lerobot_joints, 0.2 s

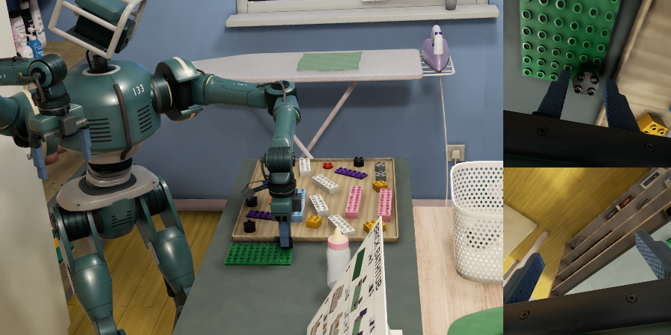R joints -31 139 50 93 130 -93 18, 433 -250 326, 1 0 -100, -35 94 -1, 110. L joints 89 35 -100 74 -88 80 -91, 560 223 35, 0 1 -100, -77 64 1, 41. Torso joints 369. Base. Camera 1961 -648 945, -80 45 -40, 52 85 -7
{"right_j1.pos": -31.4, "right_j2.pos": 138.8, "right_j3.pos": 50.4, "right_j4.pos": 93.4, "right_j5.pos": 130.0, "right_j6.pos": -93.4, "right_j7.pos": 17.8, "right_grip.pos": 100, "left_j1.pos": 89.3, "left_j2.pos": 34.8, "left_j3.pos": -99.8, "left_j4.pos": 73.7, "left_j5.pos": -88.2, "left_j6.pos": 80.4, "left_j7.pos": -90.7, "left_grip.pos": 37, "t1.pos": 368.6, "forward.pos": 0.0, "left.pos": 0.0, "turn_left.pos": 0.0}

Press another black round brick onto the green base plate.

{"right_j1.pos": -31.4, "right_j2.pos": 138.8, "right_j3.pos": 50.4, "right_j4.pos": 93.4, "right_j5.pos": 130.0, "right_j6.pos": -93.4, "right_j7.pos": 17.9, "right_grip.pos": 100, "left_j1.pos": 92.3, "left_j2.pos": 38.6, "left_j3.pos": -98.9, "left_j4.pos": 80.5, "left_j5.pos": -87.5, "left_j6.pos": 83.1, "left_j7.pos": -87.8, "left_grip.pos": 37, "t1.pos": 368.6, "forward.pos": 0.0, "left.pos": 0.0, "turn_left.pos": 0.0}
